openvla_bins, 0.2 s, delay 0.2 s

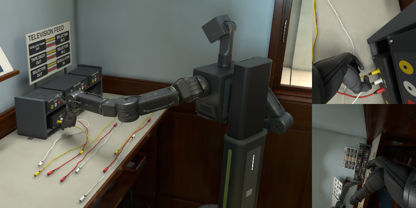R 270 26 2272, -63 -28 -72, -73 -9 68, 81, tips 13 -11 103, 18 89 104, 4 90 105, -10 90 102, -23 87 86. L -451 85 2046, -32 11 94, 19 -97 18, 11, tips 15 -23 91, 14 -56 91, 6 -37 62, -8 -34 55, -18 -33 50. Base. Camera 892, 3 -93 -36

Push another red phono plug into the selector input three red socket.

128 128 128 128 128 128 255 128 128 128 128 128 128 128 128 128 128 128 128 128 128 128 153 106 119 128 128 128 34 128 128 128 128 128 128 128 128 128 128 128 128 128 128 128 128 128 128
